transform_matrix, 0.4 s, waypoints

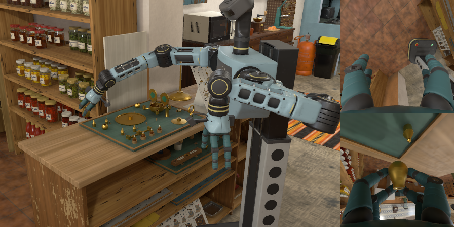R 712 -393 87, 57 -22 -79, 37 93 0, 34, tips 19 -23 130, 19 27 131, -19 6 125, -19 -6 125. L 263 429 241, 0 0 -100, 0 -100 0, 112, tips 19 66 131, 19 -66 131, -19 -66 131, -19 66 131. Base. Camera 552 1350 751, -15 -92 -37, -99 16 1
right matrix: -0.734 0.369 0.570 0.712 0.293 0.929 -0.224 -0.393 -0.613 0.003 -0.790 0.087; gripper: 0.034; thumb: 0.019 -0.023 0.130; index: 0.019 0.027 0.131; middle: -0.019 0.006 0.125; ring: -0.019 -0.006 0.125
left matrix: 1.000 0.000 -0.003 0.263 0.000 -1.000 0.000 0.429 -0.003 0.000 -1.000 0.241; gripper: 0.112; thumb: 0.019 0.066 0.131; index: 0.019 -0.066 0.131; middle: -0.019 -0.066 0.131; ring: -0.019 0.066 0.131
base: 0.000 0.000 0.000

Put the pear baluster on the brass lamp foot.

right matrix: -0.724 0.401 0.561 0.704 0.318 0.916 -0.243 -0.398 -0.612 0.002 -0.791 0.185; gripper: 0.019; thumb: 0.019 -0.010 0.126; index: 0.019 0.000 0.121; middle: -0.019 0.001 0.123; ring: -0.019 -0.001 0.123
left matrix: 1.000 0.000 -0.001 0.264 0.000 -1.000 0.000 0.429 -0.001 0.000 -1.000 0.335
